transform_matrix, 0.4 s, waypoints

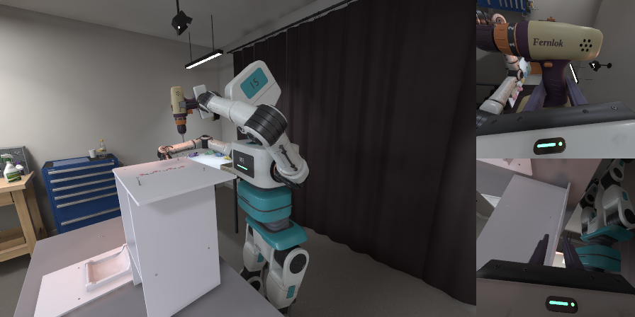R 408 -260 337, -14 78 -61, -96 -26 -11, 35. L 290 -178 765, -7 -100 7, 24 5 97, 47. Base. Camera 537 785 703, -41 -88 -22, -90 43 -3
right matrix: 0.245 -0.959 -0.140 0.408 -0.573 -0.259 0.778 -0.260 -0.782 -0.111 -0.613 0.337; gripper: 0.035
left matrix: 0.968 0.240 -0.074 0.290 -0.088 0.046 -0.995 -0.178 -0.235 0.970 0.066 0.765; gripper: 0.047
base: 0.000 0.000 0.000

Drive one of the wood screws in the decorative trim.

right matrix: 0.155 -0.972 -0.179 0.403 -0.626 -0.237 0.743 -0.260 -0.764 -0.004 -0.645 0.295
left matrix: 0.969 0.234 -0.075 0.289 -0.088 0.048 -0.995 -0.177 -0.230 0.971 0.067 0.768; gripper: 0.037
